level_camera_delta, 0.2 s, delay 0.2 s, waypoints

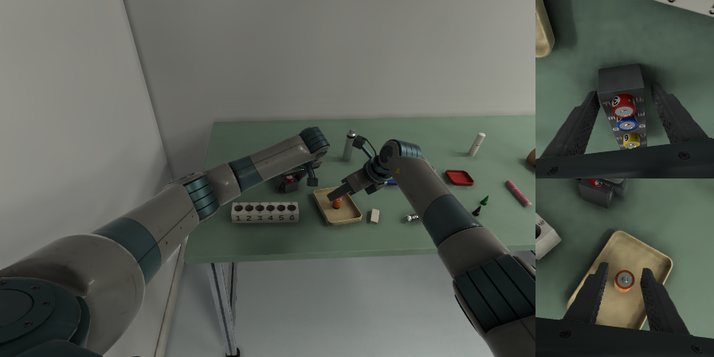R 215 575 644, -32 83 45, 81 0 58, 44. L 66 611 747, -20 87 46, -92 0 -39, 70. Camera 636, 0 63 78, 100 0 0

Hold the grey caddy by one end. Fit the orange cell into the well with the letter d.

R500503500500500501500 L500504501500500500500
